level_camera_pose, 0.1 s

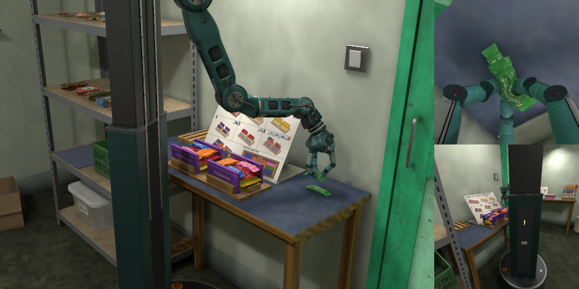R 361 659 1511, 0 100 0, -92 1 38, 18, tips 0 -17 152, 14 8 152, -16 9 152. Base. Camera 730, 0 34 94, 100 -1 0
R590665628500600500408501538018t500500500i500500500m500500500 B500500500

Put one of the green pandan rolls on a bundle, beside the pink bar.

R578659629500600500407501537017i499499500m501500500
